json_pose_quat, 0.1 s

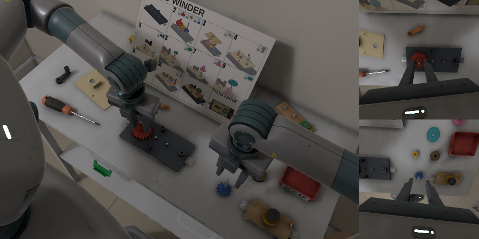R 412 -162 102, 0 0 -100, -9 -100 0, 44. L 430 134 52, 9 1 -100, 17 -99 0, 29. Base. Camera 79 -204 850, 46 27 -85, 54 -84 3
{"right": {"position": [0.412, -0.162, 0.102], "rotation": [0.001, -0.999, 0.045, -0.002], "gripper": 0.044}, "left": {"position": [0.430, 0.134, 0.052], "rotation": [0.003, -0.995, -0.086, -0.046], "gripper": 0.029}, "base": [0.000, 0.000, 0.000]}

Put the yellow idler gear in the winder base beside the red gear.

{"left": {"position": [0.430, 0.135, 0.069], "rotation": [0.003, -0.995, -0.090, -0.043]}}
